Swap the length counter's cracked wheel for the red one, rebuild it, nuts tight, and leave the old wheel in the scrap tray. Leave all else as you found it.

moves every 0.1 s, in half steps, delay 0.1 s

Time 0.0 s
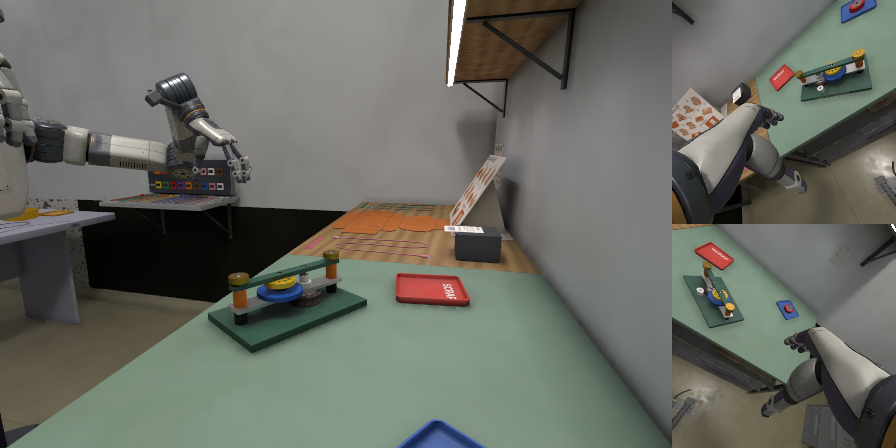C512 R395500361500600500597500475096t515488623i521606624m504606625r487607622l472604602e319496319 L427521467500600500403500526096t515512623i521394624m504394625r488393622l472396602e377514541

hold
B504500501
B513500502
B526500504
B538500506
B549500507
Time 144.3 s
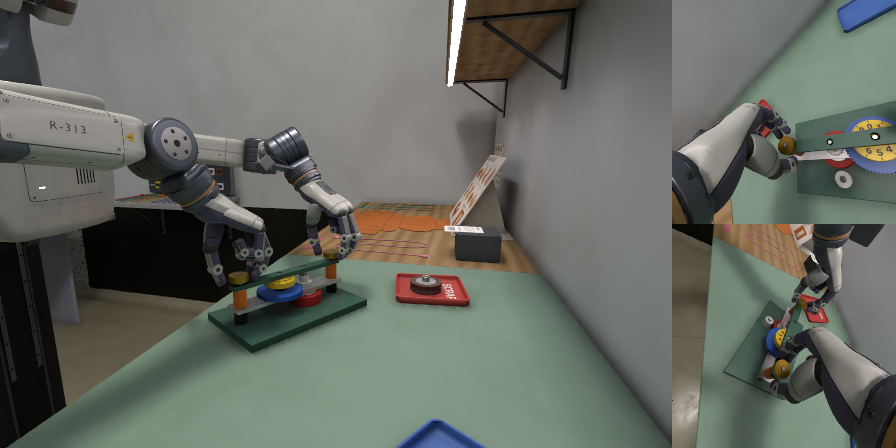C512 R457554392499600499570501571037t515521624i524573626m507573625r490540565l479539559e394494308 L494553426500600500406500535037t515479624i524427625m506427625r490460565l479462558e443510515

R502500500502420500500e514548510 L502502500502418500500l500499501
R500500500500416500500t500505500i499494500m500495500e527568521 L502500500502416502500t500495500i500505500m500504500r500499500e518498425
R500500500500404500500 L502502500502406502500
R500500498500398500500t500505500i500494500m500495500 L502500500500400500500t500495500i500505500m500504500
R500500500502426500500t500504500i500494500m500494500 L498504498502428500500t500501500i500505500m500504500
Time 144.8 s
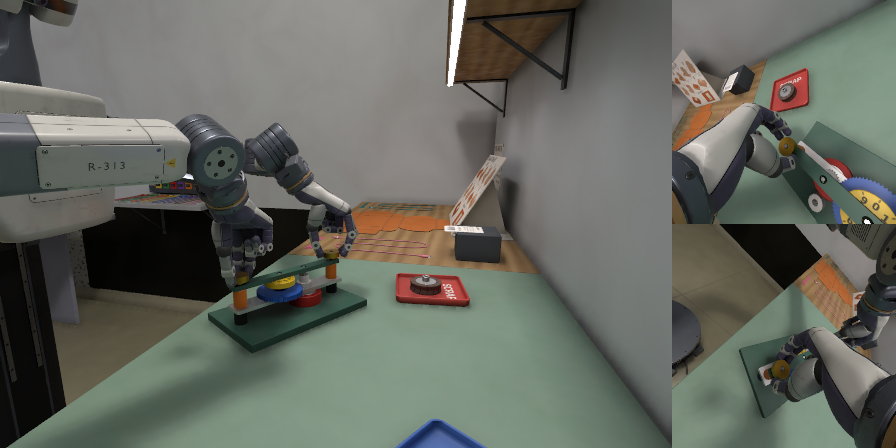C512 R458553392500600500502500600029t515525624i523568626m506569626r490540566l479539559e399505312 L494553426500600500408500460030t515476624i524431625m506430625r490460566l479461559e447511499

Rt500504500i500494500m500499500 L500500500502468502500t500502500i500505500m500504500
Rt499500500i500498500m500499500 Li500506500m500499500
Rt499507498i499496498m500497498r500500499l500500499 L498498500500500500500i500506500m500499500
Rt500513496i499494497m500493497r500500497l500500497 Lt500496499i499502499m500502499
Ri499494498l501500497 Lt501489498i498505498m500506499r500500498l500500498
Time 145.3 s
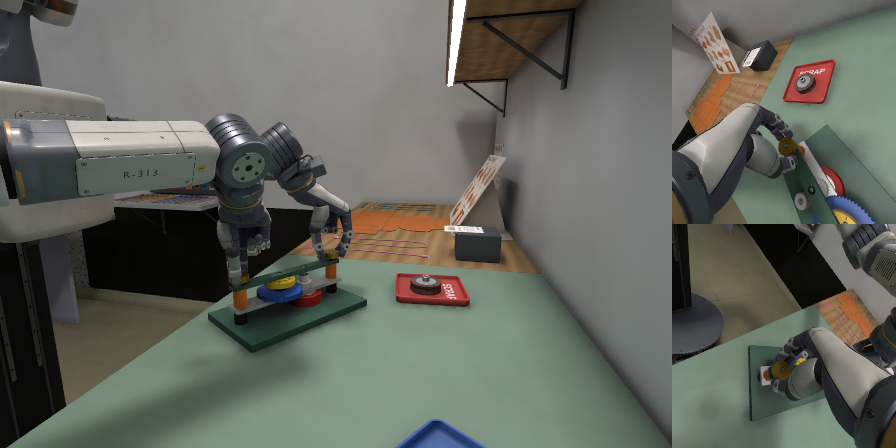C512 R457553392500600500479499598025t515526624i524565626m506567625r490540566l479539559e404507317 L494553426500600500420500440028t515477624i525436626m506431625r490460566l479461559e448512490

Rt500512497i499493498r500500497 Lt501483496i498508497m500509498r500500497
Rr500500497l501501498 Lt501487497m500507498l501500497
R500500500498520500500l500500498 L498500500500520500500t501491498i499507498m500506498r500500497
R500500500498564500500r500500497l500500498 L498500500500564500500t501489498r500500497l501499498e496490562
R500500500500596498500m499493498r500500497l500500498e449466449 L498500500500596500500t500491498l500500498
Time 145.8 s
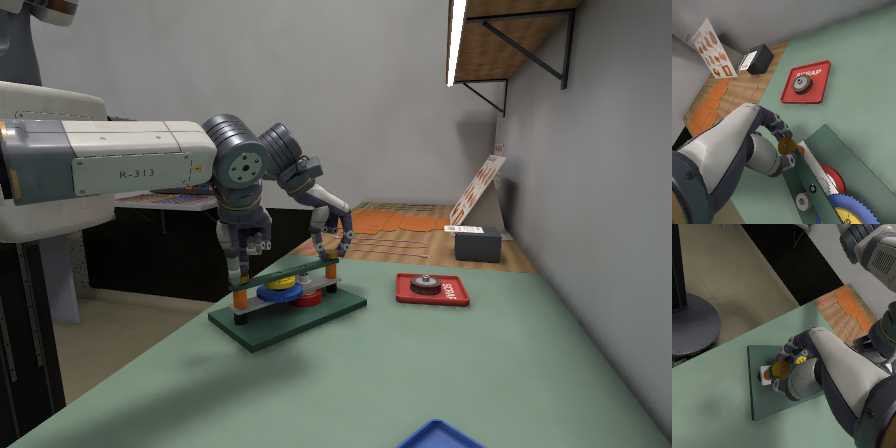C512 R458554392499600500488500599024t515527624i524565625m507567625r491540561l479540555e403507316 L494554426500600500414500448023t516473624i524436626m506433625r490460562l479461556e448512491

R500500500502600498500t501514497i499492499m499492498l500501498 L498500500500600500500t500490498r500500497l500500498
R500500500502590500500t502515496i499492498m499491497r500501498l500501498 L498502500500590500500t499488497i499508498m500507498l500500498
R502500500500584500500t502516496i499491498r499501498l500501498 L498502500498584502500t499487496i499509497m500508497r500499497l500499498
R502500500500582500500t502514496i498492497m500492497e492460494 L498500502498582502500t500486496l500499498e482494561
R500500500500580500500t502516495m500491497r499501499l500501499 L498500502498580500500r500499498l500499498
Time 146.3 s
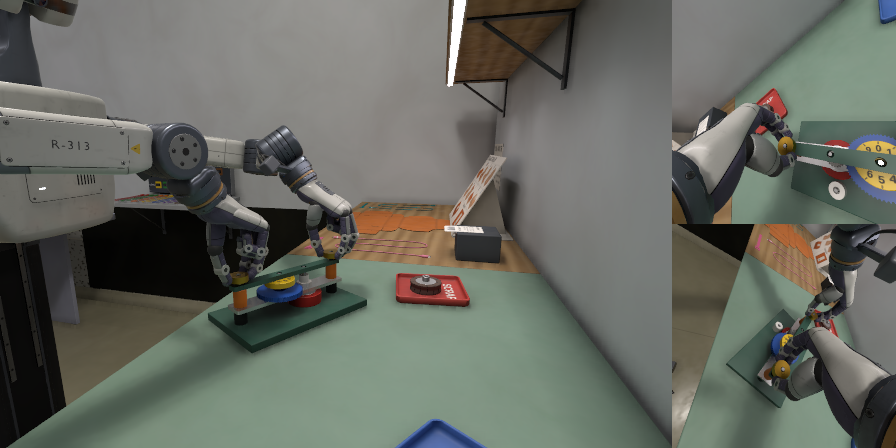C512 R457554392500600500564500577023t515528624i524564626m506567625r490541557l479541552e394500308 L494554426500600500404500527023t516472624i524436625m506434625r490459558l479460553e444511510

R500500500500582500500t502514496m500492498 L500500502500582500500e487488538
R502500500500588500500t501511497i499494498m500494498r500502499 L500500502500586500500
R502500500500592500500i499493498 L500500502500590500500r499499499l500499499
R502500500500592500500e549498543 L500500502498590500500
R502500500500592500500 L500500502498592502500
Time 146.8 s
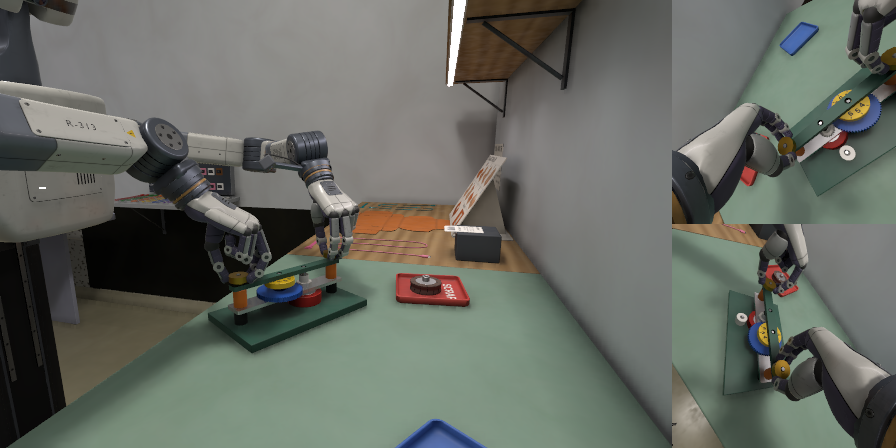C512 R458554392500600500599500513023t515528624i524565625m507567625r490542556l478542551e399496311 L494554426500600501447499585022t516472624i524437625m507434625r490458557l478458551e442510518

R502500498500596500500i499494499 L502500502498596502500
R502500498500602500500e562502576 L502502502500600502500
R502500498498594500500t501507499i499496499m500496499 L502500502500594500500t499491498i499505499m500505498r500499500e520504427
R502498498498556500500t500502500i500499500m500499500 L500498500498558500500t500498500i500501500m500501500r500499500
R500496498500508500500t500499500i500502500m500502500 L500498500500510500500t500501500i500498500m500498500r500501500
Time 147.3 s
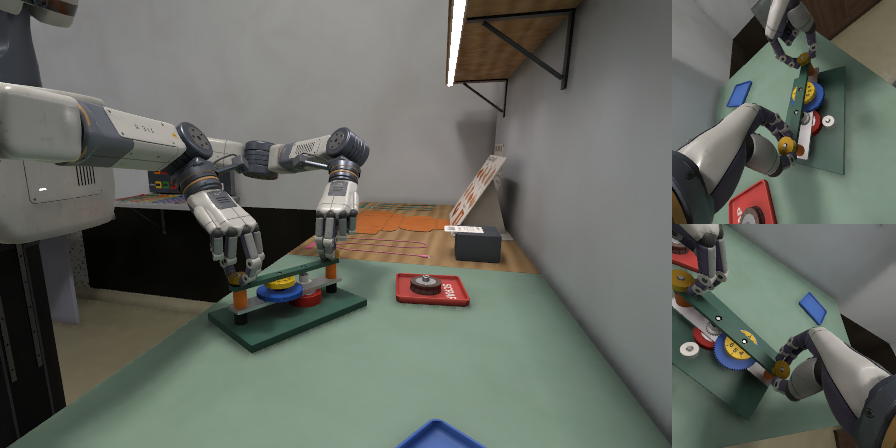C512 R458554392500600500576500435024t515526624i524564625m507567625r490543556l478542551e414496330 L494554427500600500528500596024t517473624i525436626m507433625r490457556l478458551e446512505

R498498498500454500500t500497500i500504500m500504500 L500498500502452500500t499503500i500497500m500496500r500501500
R498498500500414500500t500495500i500508500m500506500r500500501l500500501 L500498500502414500500t499506500i500492500m500494500r500501501l500500501
R496500500500402500500t500495500r500499502 L500500498500402500500t499506500i499492500m500494500r500501504l500502504
R498500500500402500500t500497500r500498506l501498505e436496430 L500500498498404500500t499503500i499493499m500497500l500501503e485476550
R498500498500406500500t500499500r500499504l500499503 L498500496498408500500i499498500r500501507l500501504e491478532
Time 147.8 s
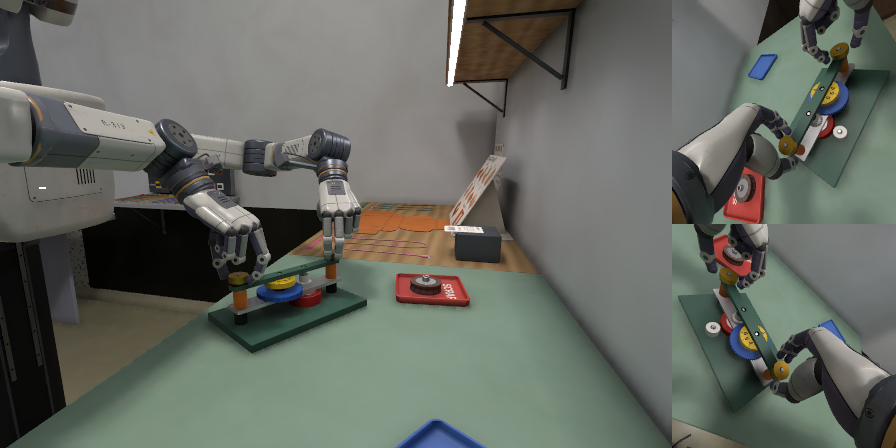C512 R458553393500600500599500484037t515521624i524572626m507573626r490542558l478542552e407496319 L494553427500600501473499596037t515479624i524428626m507427625r490459559l478459553e443512515

R498500498500406500500i499500500l501497504e447490451 L498500498498408500500m500501500
R498500498502408500500r500500502l501498503e455486463 L500500498500408500500r500500504l501502504e502496496
R500500498502410500500 L502500500500410500500i500501500r500500502
R500500498502414500500r500500502 L502502498500416500500r500500502l501501503
R502500500502420498500r500500502l500500501 L504500498500420500500
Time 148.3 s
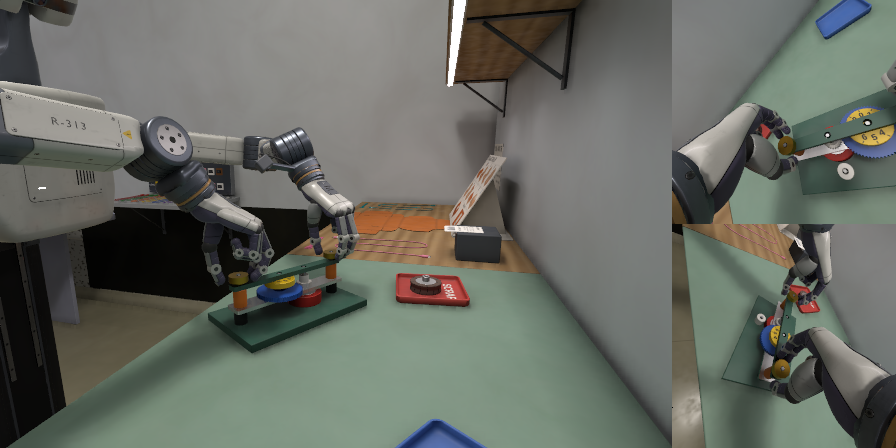C512 R457554392499600499580501559038t515520624i523572626m507573626r490541563l479538558e395493309 L494553426500600500413500549037t515479624i524427626m507427625r490460565l478461558e442509517

R502498500502420498500r500500502 L502500498500418500500
R500500500502418500500r500500502l500501501e512556508 L502502500502418500500e518496437
R500500500502416500500t500505500i500495500m499495500l500501501e523580519 L502502500502416500500t500496500i500505500m500504500
R500504498500404500500 L502500500502404502500t500495500m500505500
R502502496500396500500t500505500i500494500m500494500 L502500498500396502500i500505500
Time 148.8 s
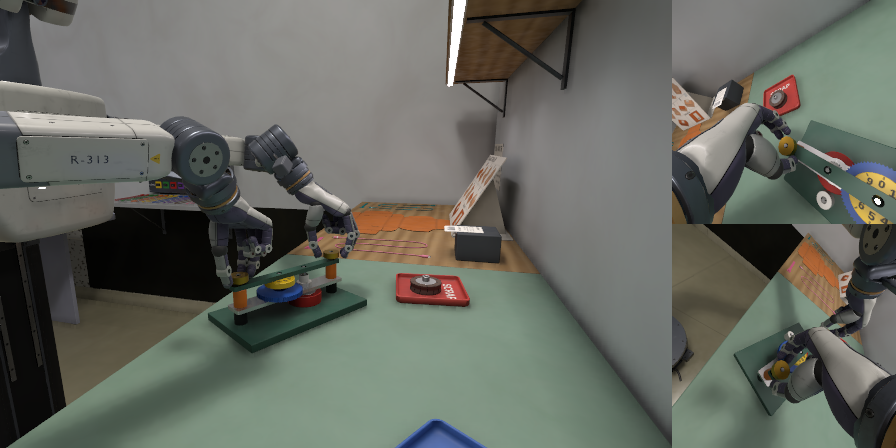C512 R457553392500600500521500598033t515522625i523570626m506571626r490541565l479539559e397503310 L494553426501600500402500479033t515477624i524429626m507429625r490460566l479461559e446509504

R502500500500424500500t500505500i500494500m500494500r500499501 L500502500500424500500t500496500i500505500m500505500
R500500502502464500500t500504500i500499500m500500499 Lt500496500i500505500m500505500
Rt500502499i500498499m500498499 Lt500501500i500505500m499500500
Rt500508497i499495498m500496498r500500498l500500499 L498500500502500502500
Rt501515496i499492498m500492498r500500497l501500497 Lt500494499i499503499m500504499r500500499
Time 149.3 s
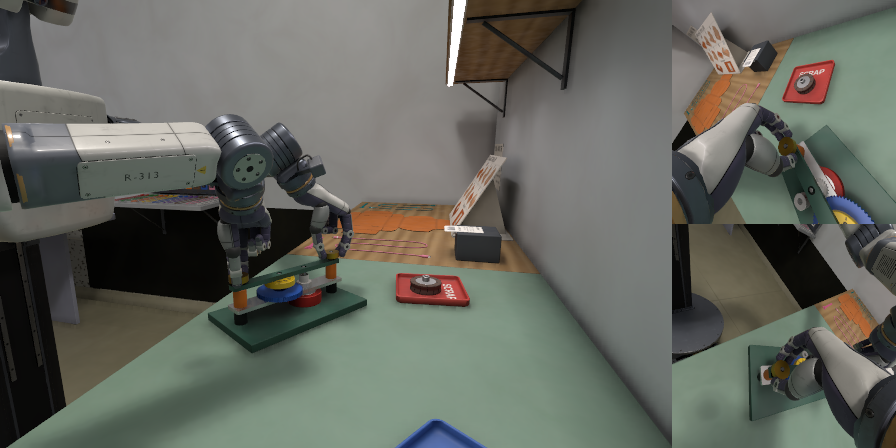C512 R458554392500600501478499598026t515526625i524567625m506568625r490540566l479539559e404508317 L495553426501600500420500440027t515475625i524435626m506432626r490460566l479461559e448510490

Rt501517495i499491498m500491497r500500497 Lt501486497i499506498m500508498r500500497l500499498
R500498500498522500500r500500497l501501497 L498500498500520500500t501489498i499505498m500506498l501500497e500490518
R500500500498566500500r500500497l501500498 L498500498500564500500t501489497i499506498m500506498r500500497l501499497
R500498500498596498500r500500497l500500498e449470449 L498500500500594500500t500489497m500507497r500500497l501499498
R500498500500598498500t501516496r500500497l500500498e453460455 L496500502498598500500t500488497i499506498r500500497l500500498
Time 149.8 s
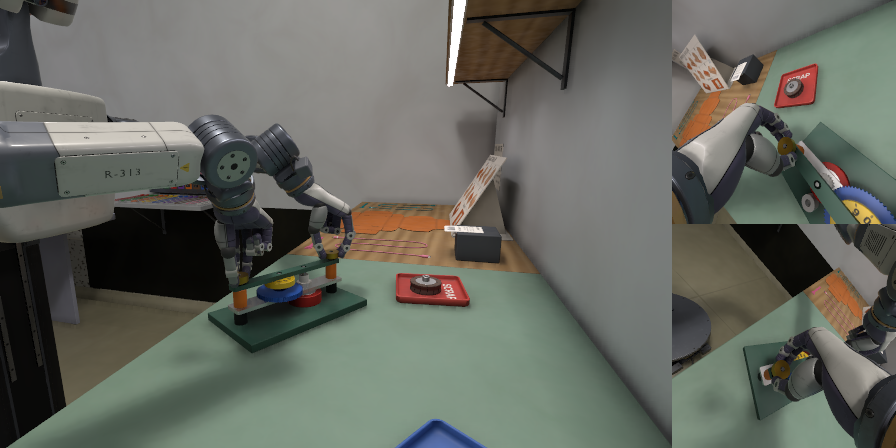C512 R458554392499600500507500600023t515527624i524565625m507567625r490540562l479539555e401508314 L494554426500600501406500465023t516472624i524436625m506433625r490460563l479460556e448509495

R500500500502590500500 L498500502498590500500t499487496i499507498m500508497r500500497l500500498
R502500500502584500500r500501497l500501498 L498500502500584500500t499486496i499508498m500509497r500500497l500500498
R500500500500582500500e494462496 L500500502500582500500t499485496i499509498l500499498
R500500500500578500500 L500500502498580500500r500499497l500499498e483492550
R502500500500582500500r500501498l500501499 L500500502498582502500t499485496l500499498
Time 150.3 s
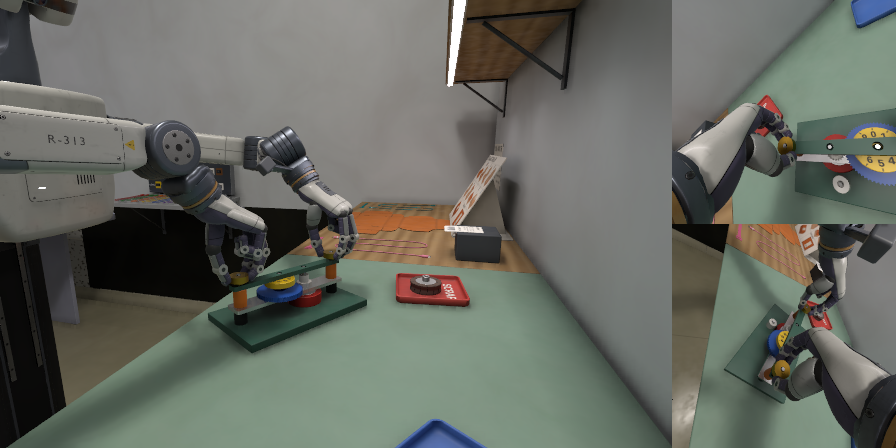C512 R457554392500600500574500567023t515528624i524565625m507567625r490541558l479540552e394499307 L494554426500600501408500540022t517472624i524436625m507434625r490460559l479459553e444509513

R502500500500586500500 L500500502500584502500e491490526
R502500500500588500500 L500500502500586500500
R502500500500588500500t502515496m499491497r499502499l500501499e547498541 L500500502498586500500r500499499
R502500500500590500500 L502500502498588500500
R502500498500590500500 L502500502500590500500
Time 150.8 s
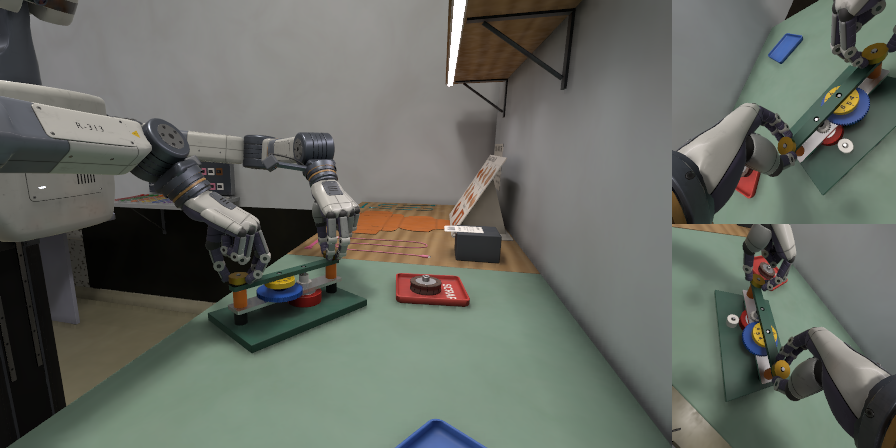C512 R458554393500600500600500491023t515528624i524565625m506567625r490543556l478542551e404497316 L494554426500600500467500594022t516472624i524437626m507434625r490458556l478459551e442508517

R502500498500598500500 L502500502500598502500r499499499
R502500498498596500500t501512497i499494498m500493498e560504574 L502500502500598502500t499488497i499506498m499507498
R502498498498566500500t500504499i500498499m500498499 L502498500498566502500t500496499i500502499m500502499r500499500
R500496498498522500500t500499500i500501500m500501500 L502496500498522500500t500501500i500499500m500499500r501501500
R500496498500464502500t500497500i500504500m500504500 L500496500500464500500t499503500i500497500m501497500
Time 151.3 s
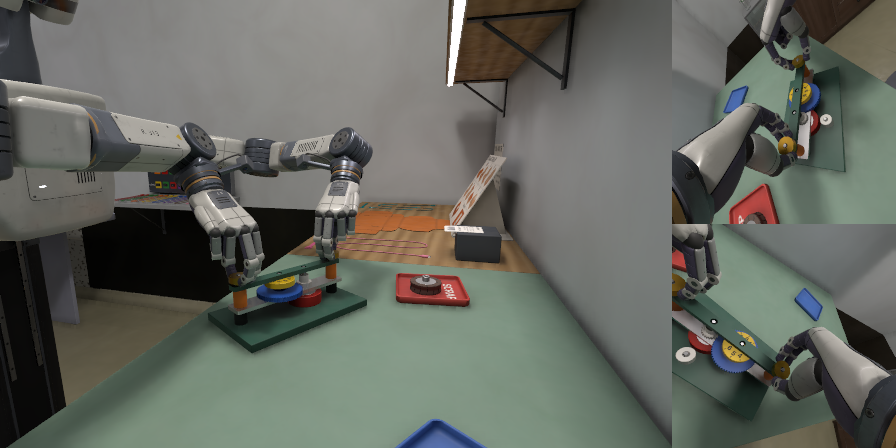C512 R458554392500600500576500435025t515526624i524565625m506567625r490543556l478542551e414499329 L494554427500600499527500596024t518473624i525435626m506433626r490458556l478459551e446511505

R498498500500418500500t500496500i500506500m500506500 L500498498502420500500t499505500i500495500m500495500
R496500498500402500500t499495500i500507500m500506500r500498504l500498503e440488426 L498500498500402500500t498507500i499491500m500493500r500501504l500501501
R496500498500404500500t499496500m500503500r500499504l500499503 L498500498500406500500t499504500i499492500l500502505
R498500500500408500500t500498500r500498507l501498505 L500500498498410500500t499502500i499496500m500499500r499501507l500501504
R500500500502408500500l501499502e445496448 L502500498498410500500e494500514
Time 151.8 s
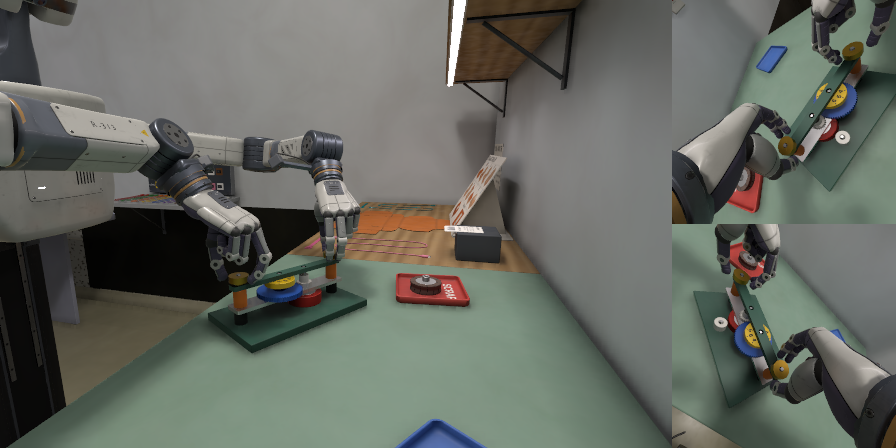C512 R458553392499600499600501496038t515520624i524573625m506573625r490541559l478541554e404497317 L494553427500600501462499592039t516479624i524426626m507425626r491459560l478460554e442510517

R498502500502406500500r500500504l500500502e451482457 L500502498498408502500i500502500r500500504l500500502
R498500498502410500500r500500502l501499503 L500500498500410500500r500500502
R500498498502414498500r500500502 L502500498500414500500r500500502
R502498498502418498500r500500502l501499503 L502500498500418500500l501500502
R502500498502420500500r500500502 L502500500500418500500
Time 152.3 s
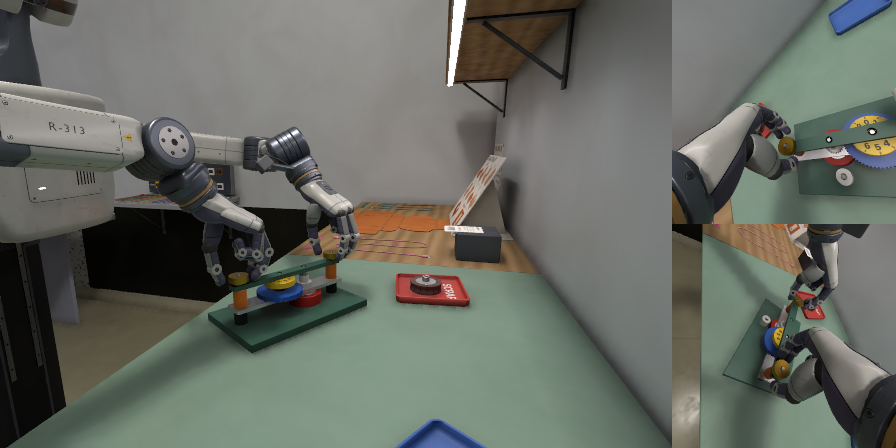C512 R457553392500600499574501567038t515520624i524573625m506573625r490540565l479539558e394495308 L494553426500600500408500540038t515480624i524427626m507427625r490460565l478460557e443509516

R502500500502420500500e512534508 L502500500502418500500
R500500500502418500500t500501500i500499500m500499500e520562517 L502502500500418500500t500499500i500502500m500502500l500501502
R500500500500406500500t500505500i500495500m500495500 L502502498500408502500t500495500i500506500m500505500
R500502498500394500500 L502502500500396502500m500506500
R500500500502414498500t500505500i500495500m500495500 L500502500502414502500t500495500i500506500m500506500
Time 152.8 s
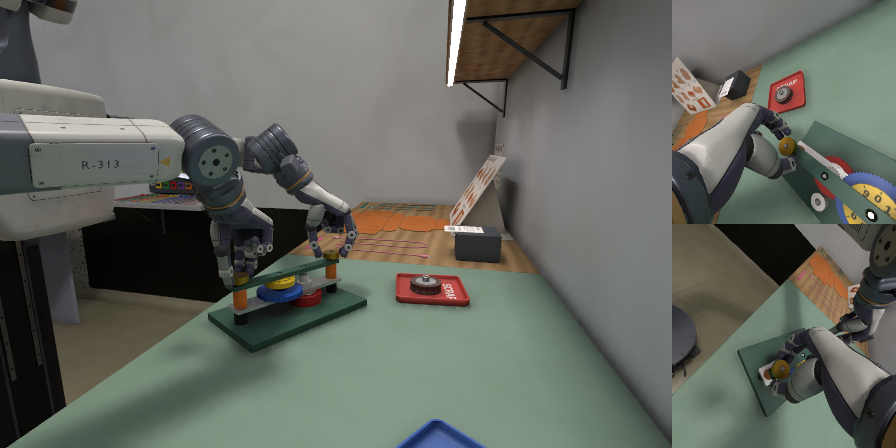C512 R458553392500600499508501600033t515523624i524570625m506570625r490541566l479539559e398505311 L494553426500600499406500466032t515477624i524431626m507430626r490460566l478461560e447510501

R500500500502456500500t500504500i500495500m500495500 L500502500502456500500t500496500i500506500m500506500
R500500500500488500500t500504500i500495500m500495500 L498500500502488500500t499496500i500506500m500501500
Rt499500500i499500500m500499500 Lt500501500i500506500
Rt500507498i499497499m500497498r500500499l500500499 Lt500495499i499503499m499505498l501499499
Rt501514496i499495498m500494497r500500497l500500498 Lt500489497i498506497m499509497r500499498l501499498
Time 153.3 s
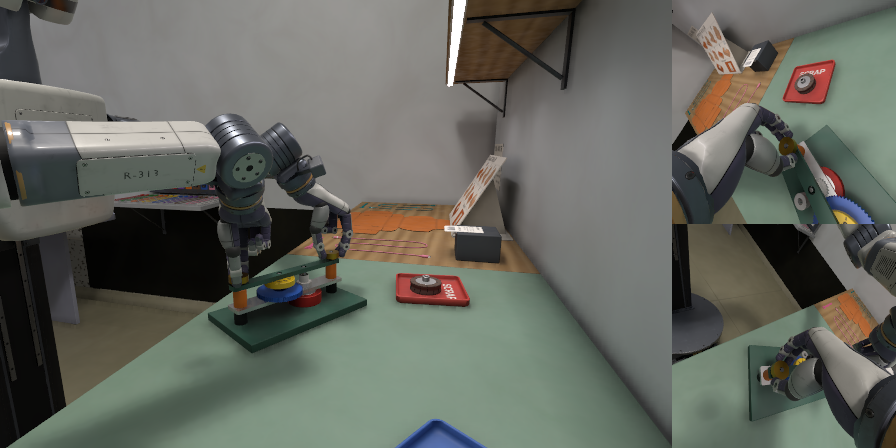C512 R458553392500600501479499598027t515525625i524567626m506567626r490541566l479539559e404508317 L494553426501600500420501440026t515475625i525436627m507432626r490460566l478461560e448511490

Rt501517495i499492498m500492497l501500497 Lt501482495i498509496m499511496r500500497l501500497
R498500500498528500500r500500497 L498500500500530502500r500500497l501500497
R498500500498574500500t500511498i499494499m500494498r500500497l501501497 L498500500500574502500r500500497
R498500500500598498500r500500497e449470449 L496500500500598500500r500500497l500500497e490490590
R500500502500596498500m500493498r500500497l500500498 L496500500500596500500r500500497
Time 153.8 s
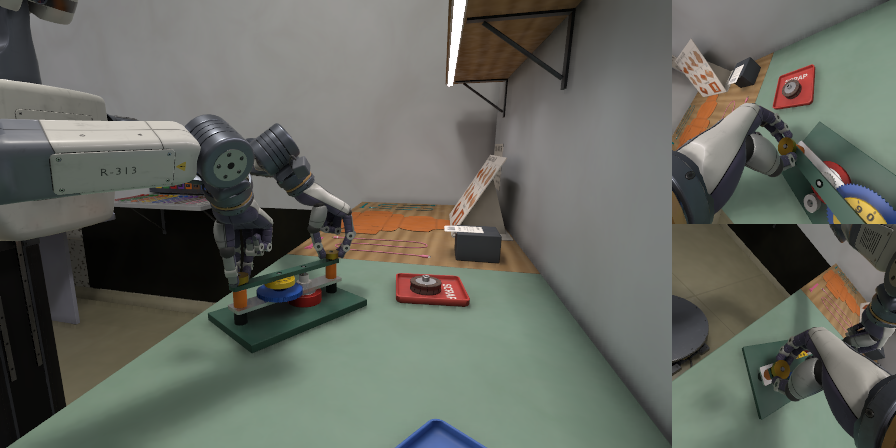C512 R457554392499600500510501599024t515527624i524565625m506567625r490540562l479539555e401507314 L494554426500600500405500468022t516473624i524437625m506434625r490460562l479461556e447511496

R500500500500590500500t502514496i499494498m500491497r500500497l500500498 L498500500498590500500
R502500500502584500500t502513496m500492497l500500498 L498500500498586502500t499485496r500499497l500499498
R500500500500582500500t502512497i499495499m499493498r500501497l500501498e494464494 L498500502498584500500e482494561
R500500500500582500500t502510497 L498500502500582500500
R502500500500584500500t502511497r500501498l500501499 L498500502500584500500t498484496r500499498l500499498e487486538
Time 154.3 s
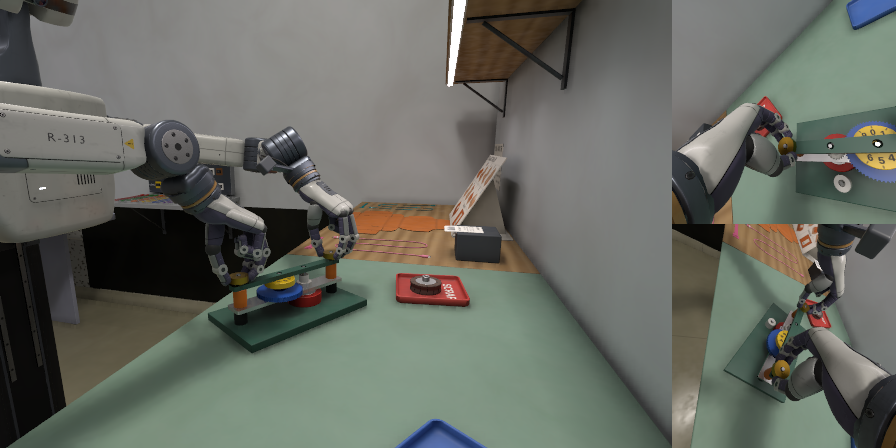C512 R457554392500600500575501566024t515528624i524565625m506567625r490541558l479540552e394498307 L494554426500600500409500542022t517472624i524437625m506434625r490459558l479460553e443510514

R502500500500590500500r500501498l500501499 L498500502500588502500
R502500500500592500500t501510498 L500500502498590502500
R502500500500594500500r500501499l500501499e553498551 L500500502498592502500r499499499l500499499
R502500500500594500500r499501499 L500500502498594500500
R502500500500596500500 L502500502498598500500
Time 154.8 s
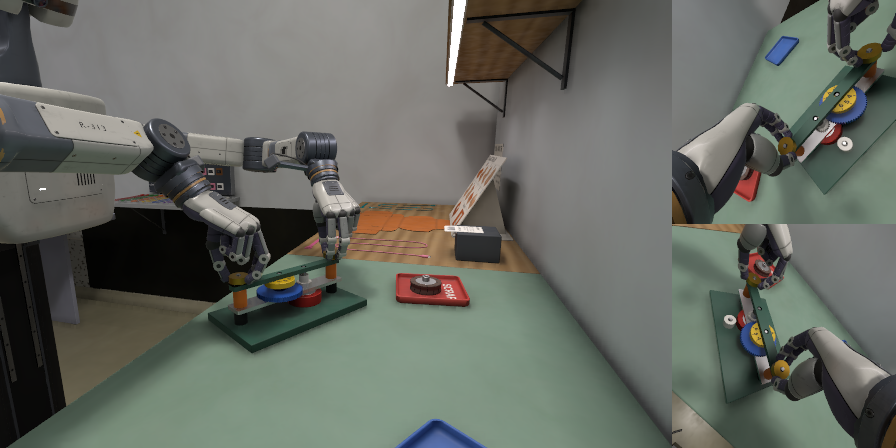C512 R458554392500600500600500493024t516527624i524565626m506566625r490542556l478542551e402497314 L494554426500600501464499593022t516472624i524437625m506434626r490458556l478458551e442510518

R502500498500602500500e562506576 L502500502500602500500
R502500498498586500500t500506499i500497499m500497499 L502500502498586500500t499491498i499505499m500505498
R500498500498550500500t500501500i500500499m500499500r501500500 L502498500498550502500t500499500i500501500m500501500
R500498500498498500500t500498500i500503500m500502500 L502498500500498502500t500502500i500498500m500498500
R498498498500444500500t501496500i500505501m500504500 L500498500502444500500t499504500i500496500m500496500e487494548
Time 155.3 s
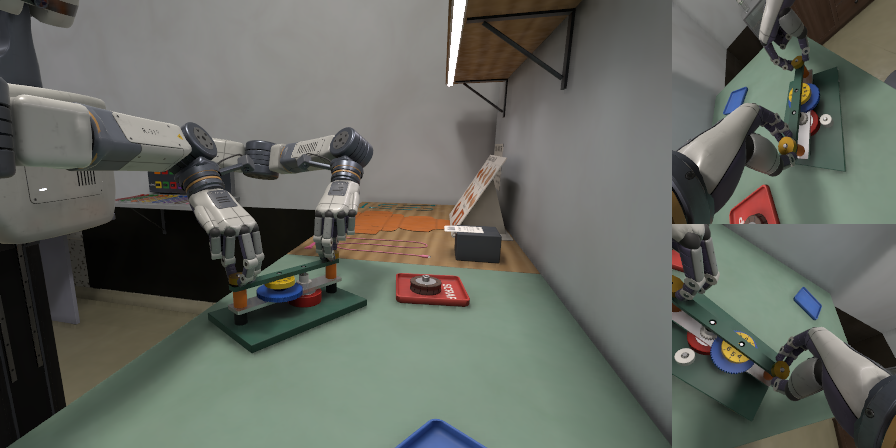C512 R458554393500600500576500435025t515526625i524565625m506567626r490543556l478542550e414499329 L494554427500600500528500596024t517473625i524436626m506433626r490458556l478458551e446513505

R498498498500410500500t500494500i500508501m500507500r500499502l500499501 L500498500500410500500t499506500i500492500m500493500r500501502l500501501
R496498500500402500500i500506500m500505500r500497503l500499503 L498498500498404500500t499506500i499492500r500501504l500502504
R498502500500406500500t499498500r500498506l501498506e440496434 L498500498498408500500t499503500m500497500r501503505l501503504e487474546
R500502498500408500500r500499504l500499504 L500502496500410500500i500498500r500501506l501501505e493486524
R498500498502404500500m501500500r500500503e445486452 L500500496500406500500i500501500e496510506
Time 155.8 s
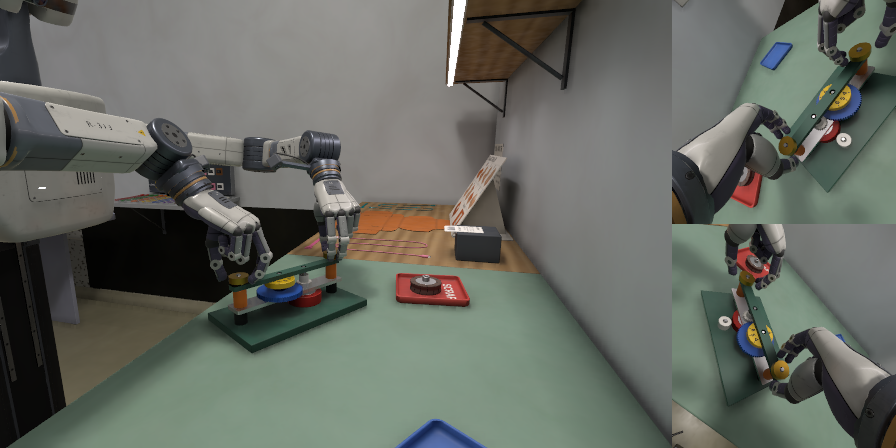C512 R458554392500600499600500502038t515520625i524573626m506573626r491540560l478540555e403497316 L494553427500600500456500590039t515480625i524426626m506426626r490460560l478461554e442510518

R498500498502404500500r500500502l500500502 L500500498500406500500r500499503l500500503
R500498498502410500500i500499500 L502500498500410500500r500500502
R500498500502416500500r500500502e482496485 L504500498500416500500r500500502l500500502
R502498500502420498500r500500502l500500502 L504500498500418500500r500500502
R502500498502420498500 L502500500500418500500
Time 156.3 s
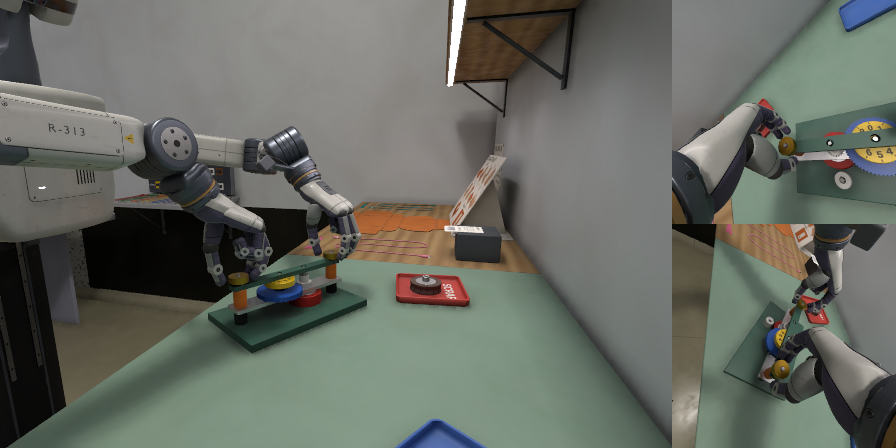C512 R457553392500600499564501577038t515520625i524572625m507573626r491540564l478540558e394495308 L494553426500600500404500527038t515480625i524427626m506426626r490460565l478461559e444510512

R502502500502418500500r499500502l501499502e516550512 L500502500500418500500l501500501
R502500500502414500500t500506500i500495500m500494500e527570523 L502502500500414500500t500494500i500506500m501506500e518504425
R500502498500402500500 L502502500502402502500
R500500498500400500500t500506500i500495500m500494500r500500501 L502498500502400502500t500494500i500506500m500506500
R498502500500432500500t500505500i500495500m500499500 L498502498502434500500t500500499i500506500m500506500
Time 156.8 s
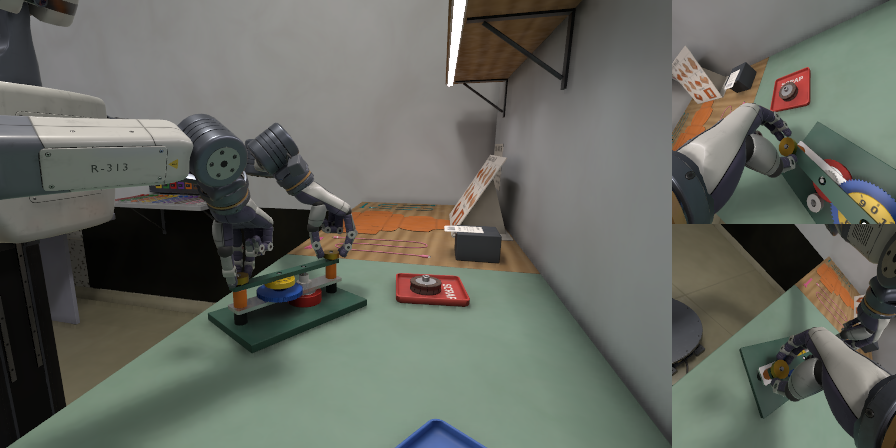C512 R458553392500600500499500600028t515525625i524568625m507569626r490540566l479539560e399506312 L494553426500600499410500457028t515475625i524432626m507432626r490460566l479461560e447512498

Rt500505500i500495500 Lt500501500i500506500m500502500
Rt500501500i500499500m500498500 Li500504500m500501499
R500500500500500500500t500507498i499496499m500494498r500500499l500500499 Lt501492499i499503499m500505498r500500499l500500499
R500500500t501513496i499494498m499492497r500500497l501500497 L498502500500500502500t501485497i499506498m499508497r500500497l500500497
Rt501514496 Lt501482495i498509497m499510496
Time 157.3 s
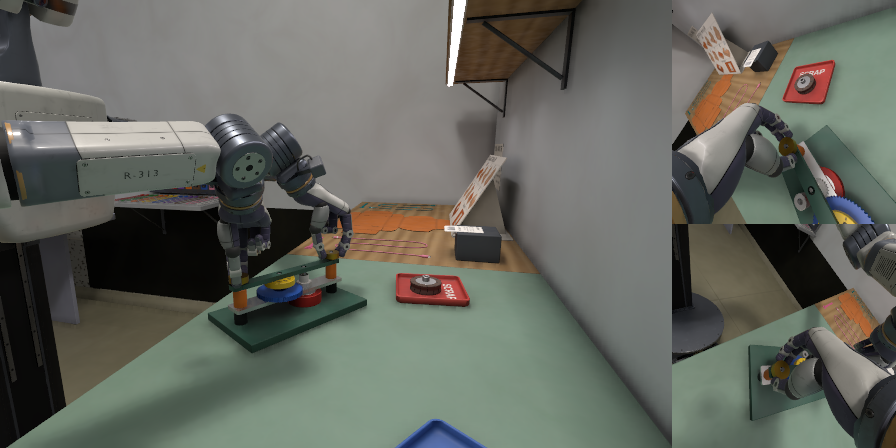C512 R458554392500600500478500598025t516527625i524566626m507567626r490540566l479539559e404508317 L495553426501600500420501440025t515474624i524436626m507433626r490460566l479461559e448513490

R500500500500530500500t501516496i499492498m499492497r500500497 L498500500500530502500t502479493i498511496m499512495r500500497
R500500500498574500500r500500497l501500497 L498500500500574500500t502481494i498510496r500500497l501499498e496490566
R500498502498598498500t500516495m500492497e449466449 L498500500500598500500t501479493i499511496m500512495l501499498
R500498502500596498500t501516495i498492497m500491497r500500497 L498500502500596500500r500500497l501499498
R500498500502590498500t501517495r500501497l500500498e469460475 L498500500500590500500r500500497l500500498
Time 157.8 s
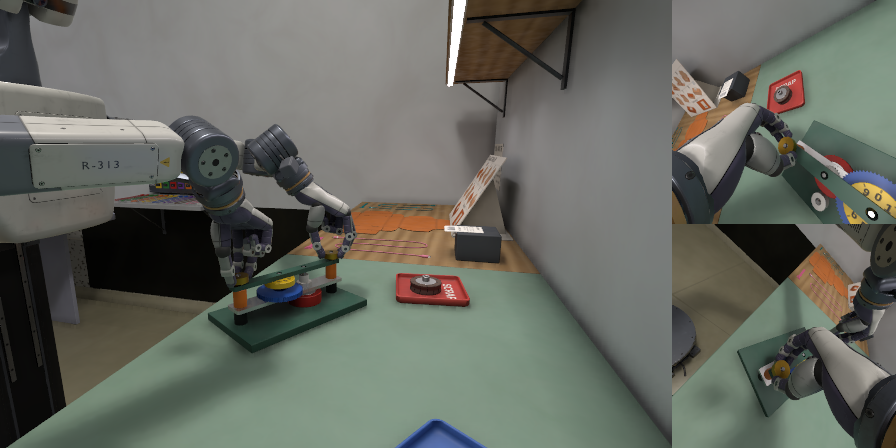C512 R457554392500600499535501594023t515528624i524565625m506567625r490539561l480539555e396503309 L494554426500600501400500493022t517472624i524436625m506434625r490460561l479460555e446511504

R502498500502584500500t501515496i498493498l500500498 L498500500498584500500t499480494l500500498
R502498500500582500500t501516495i498492498r500501498e496464498 L498500502498582500500r500499497l500500498
R502500500500580500500r500501498l500501498 L500500502498580500500e485496544
R502500500500582500500t501515496 L500500502500582500500t498480494l500499498e489486534
R502498500500588500500 L500500502500588502500
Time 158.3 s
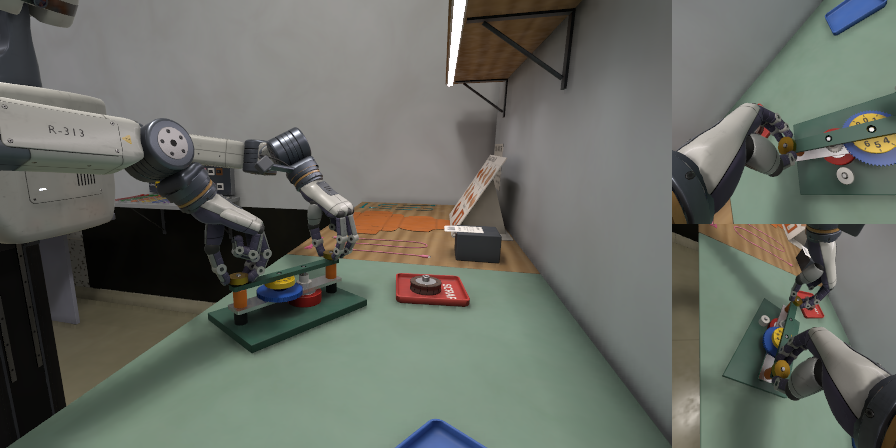C512 R457554392500600500584501554023t515528624i524565625m506567625r490541558l479540552e394496308 L494554426500600500416500555022t517472624i525437625m506434625r490459557l479459552e442511516

R502498500500592500500r499501499l500501499 L500500502498590502500r499499499
R504498500500594500500 L502500502498592500500
R504498498500594500500r499501499e558500558 L502500502498592500500
R502500498500598500500i499493498m500492497r500502499l500501500 L502500502500596500500t498480493r500498499
R502500498498602500500t502516495 L502500502500602502500
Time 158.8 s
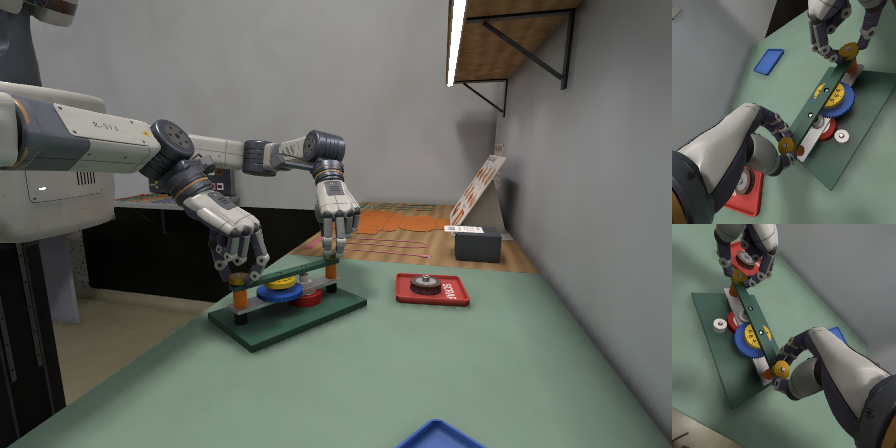C512 R458554393500600501598500478023t514528624i524565625m506567625r490542556l478541551e405497317 L494554427500600500480500598022t516472624i525437625m506434625r490458556l478459551e442512516

R502498498498590500500t502509498i499496499m500495499r500501500e552506569 L502500500498590502500t499489497i499506499m500507498r500499500
R500498498498550500500t501501500i499500500m500499500r500499500l500499500 L502498500498550502500t500499500i500501500m500501500r500501500
R498496496500498500500t501498500i500503500m500502500 L500496500500498500500t499502500i500498500m500498500
R498498498500444500500t501496500i500505500m500504500r500499500 L500498500502444500500t498504500i500497500m500495500r500501500e487494550
R498500498500410500500t501494500i500507500m500507500r500499502l501500501 L500498498502410500500t498506500i500492500m500493500r500501502l500501501
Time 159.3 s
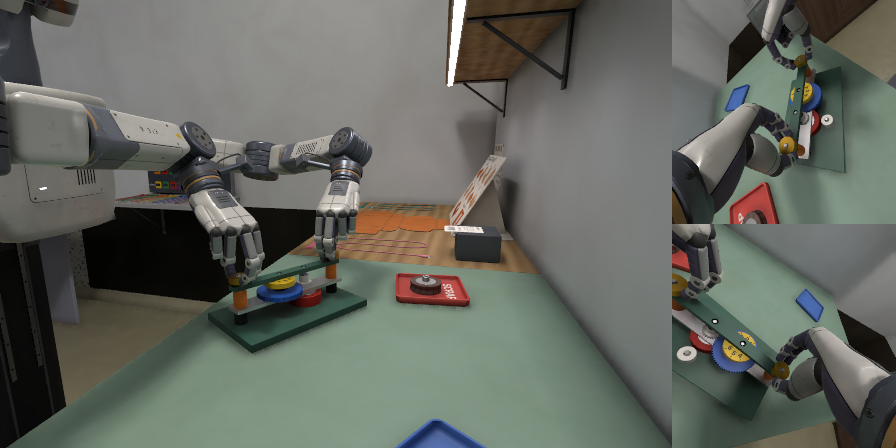C512 R458553392500600500581500441027t514525625i524566625m506568626r490542556l478541551e414498329 L494554427500600500520500598026t518474624i525435626m506432626r490458556l478459551e445513505

R496500500500400500500t501495500m500504500r500499504l501500503e438492426 L498498498500402500500t498506500i499492500m500494500r500501504l500501504
R496500500500402500500r500499503l501499506 L498500498498406500500t499504500i498493499m501498500l500501503
R498500500500404500500t500499500r500499506 L498502498498408500500t499501500i499498500r500501507l501501505e489498528
R498500498500404500500i500501500e447488451 L500500496498406500500r500501505l500500503e494528502
R498502498502404500500t500506500i500496500m500494500r500500506l500499504e457476465 L502500496500406500500t499494500i500504500m500505500r500501505l501501505e499550478
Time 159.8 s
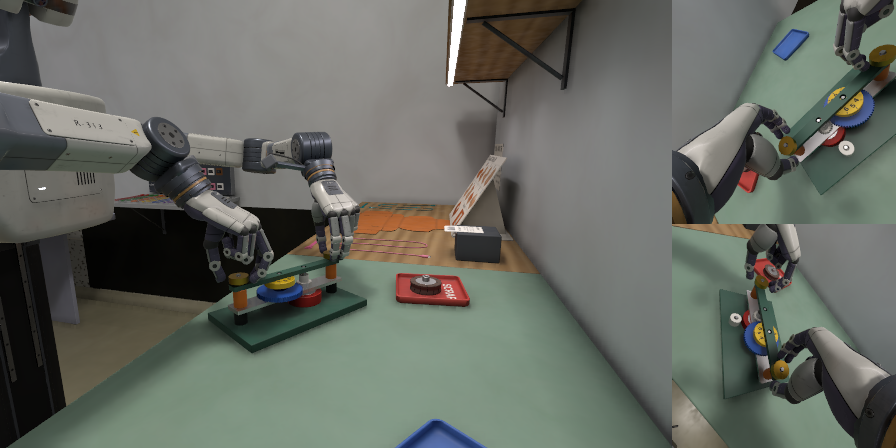C512 R458553392499600499598501519038t515520625i524572625m506573626r490540562l479540557e400497313 L494553426500600500442500581038t516480624i524426625m506427625r490460562l478460556e441511519

R500500498502408500500 L502502498500410500500i500505500m500505500
R502498500502414498500t500506500i500495500m500494500r500500502e486490490 L502500500500414500500i500505500m500505500
R500498500504426498500t500505500i500495500m500499499 L502500500500426500500t500496500i500505500m500505500
R500498500504454498500t500505500i500501500m500500499 L502500500500454500500t500501500i500505500m500501500
Rt500504499i500499500m500496499 L502500500502480500500i500505500
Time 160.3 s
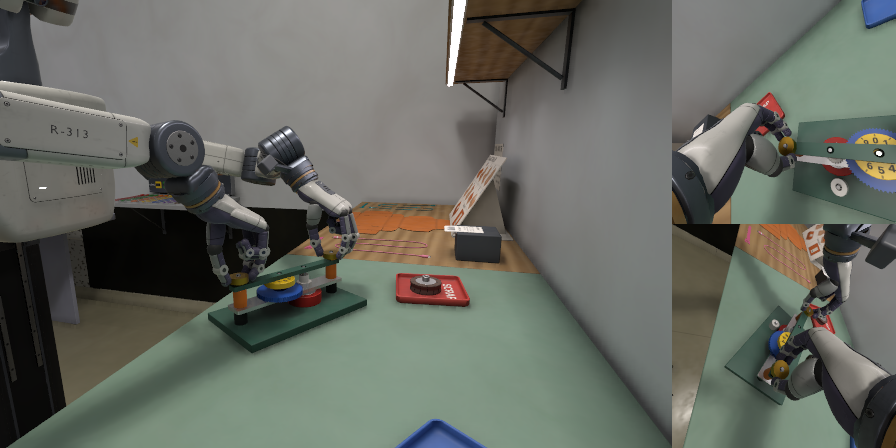C512 R458554392500600500561500579026t515527625i524567625m506568626r490540566l478539560e394493308 L494553426500600499403500523027t515474624i524433625m507432626r490460566l479461560e443517512

Rt500512497i499495499m500491498r500500498l501501498 Li500505500
R500500502t501519493i499489497m499488496r500500497 Li500506500
Rt501518494i499491497l501501497 Lt501494499i499503499m500504499
Rt500515495i499495498m500492497r500500497l501500497 Lt501489498i499504498m500506498r500499498l500500498
R500500500500506500500i499496499r500500497 L498502502500508500500t501486497i499505498m499507498r500500497
R500500500500532502500r500500497l500500498 L498502502500534500500t501485496i499507497m499507497l501500497
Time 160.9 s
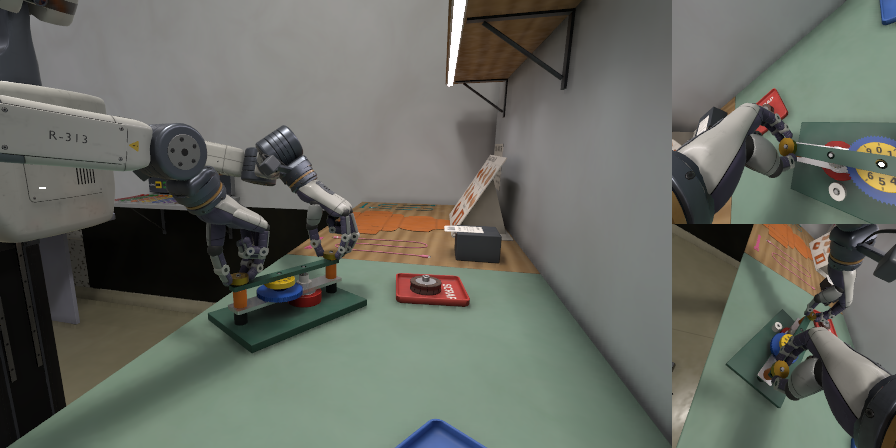C512 R458554392500600500558500581023t516528624i524566625m506567625r490540563l479540557e394494308 L494553426500600500402500519024t515474624i524436626m507434625r490460565l479461559e443517509

R500500500498558502500r500500497l500500498e502504502 L498500502500560500500t501485496i499508497r500500497l501499497
R500500502498576500500i499494499m499490497l500500498e506536502 L498500502500576500500t500484495i498510497m500508497r500500497
R502500500500584500500t504517495i499493498m499488496r500501497l500501498e516554512 L500500502500584502500t498482495i498512497m500509497r500500497l500500498e493498522
R504500498500594500500t506520494i499493498m499487495l500501498 L500500500500592502500t496481494i498513496m500510496r500500497l500500498e495488520
R504500498500596500500t507521494i499493498m499486495l500501498 L498502500498594500500i498514496l500500498
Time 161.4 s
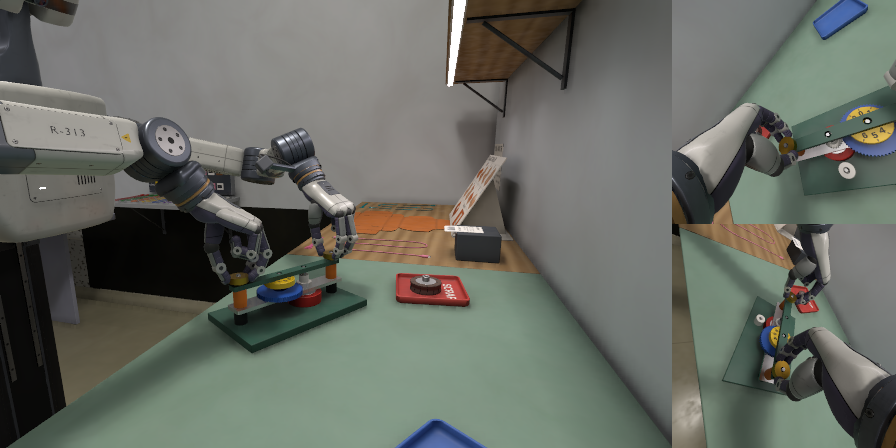C512 R457554393499600500589500545023t511529624i524565625m507568626r490540559l479540553e395500308 L494553426500600501422499563022t520472624i524435625m505435625r490460561l479460555e441517516

R504500498500592498500r499501499 L498500502498592500500t493481494r500499497l500499498
R502500498500566498500t509521493r499501499l500501499 L500500502498568500500t492481494m501509497l500499498
R500500502500532500500t510522493m499491496l500501499 L500500500498536500500
Lt490480493i499513496m501508497r499499499l500499499
Rt512521493i498492497r500502499
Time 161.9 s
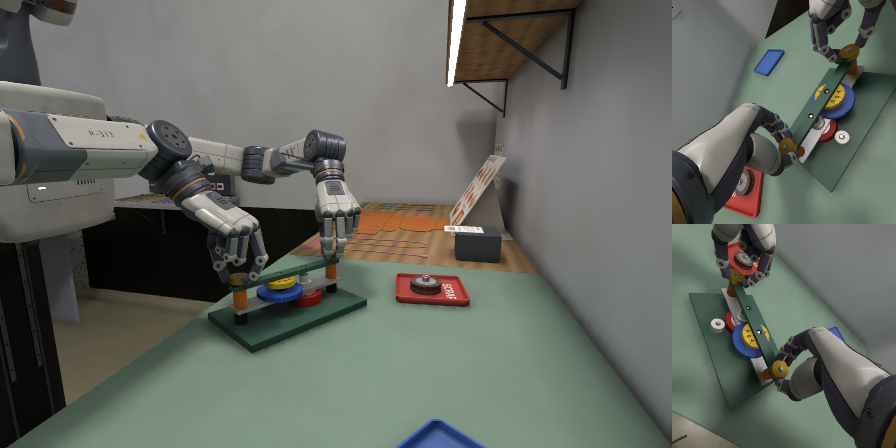C512 R458554392501600501599499484021t509529623i524565625m507565625r490542557l478541551e404502317 L494554426500600500473500596021t521472624i523436625m505435625r490459557l479459552e442517515

Lt488481493i498511496m501509496r500499499l500499499
R500500504498510502500t513521493i498491497 L502500502500510500500
R502500504500538502500 L502500502500538500500
R502500506500554500500t514521493 L502500504500556500500t487481493r499498499
R502500506500540500500 L508500504498540498500i499506498m500511496
